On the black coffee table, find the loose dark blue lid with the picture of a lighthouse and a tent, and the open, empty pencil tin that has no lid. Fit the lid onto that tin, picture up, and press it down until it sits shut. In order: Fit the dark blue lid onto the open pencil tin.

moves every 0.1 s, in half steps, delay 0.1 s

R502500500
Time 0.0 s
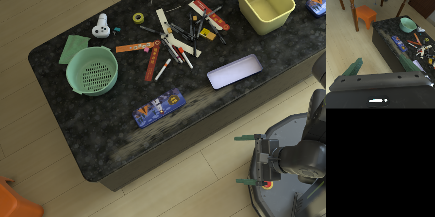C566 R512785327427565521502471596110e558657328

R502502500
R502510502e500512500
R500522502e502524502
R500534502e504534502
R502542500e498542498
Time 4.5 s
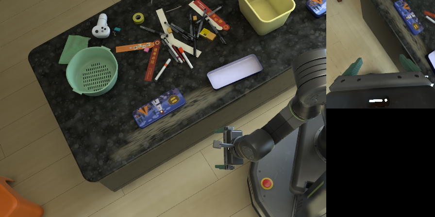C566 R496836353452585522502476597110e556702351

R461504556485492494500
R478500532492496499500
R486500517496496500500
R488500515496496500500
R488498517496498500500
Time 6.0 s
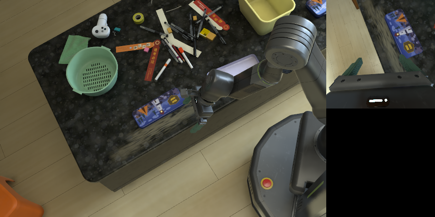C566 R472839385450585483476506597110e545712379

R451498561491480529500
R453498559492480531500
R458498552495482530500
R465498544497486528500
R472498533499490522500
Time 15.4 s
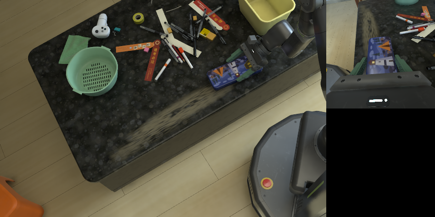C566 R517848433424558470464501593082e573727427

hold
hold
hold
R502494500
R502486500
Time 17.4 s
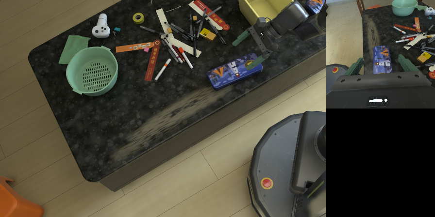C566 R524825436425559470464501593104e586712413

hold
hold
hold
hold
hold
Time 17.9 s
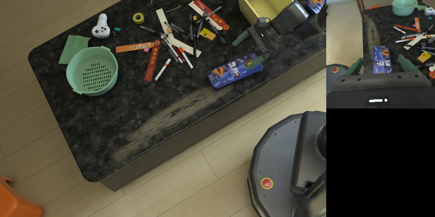C566 R524825436425559470464501593104e586712413

done
